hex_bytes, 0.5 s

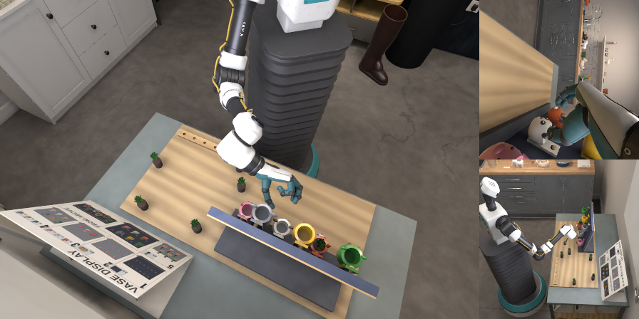R 121 764 303, 22 70 -68, 96 -2 29, 52, tips 15 14 124, 24 81 125, 7 81 125, -10 40 66, -21 39 59. Base. Camera 914, -1 86 50, 100 1 0

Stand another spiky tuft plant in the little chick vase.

BEE5324F85F5971529735800800800800800800800800800800800800800800800800800800
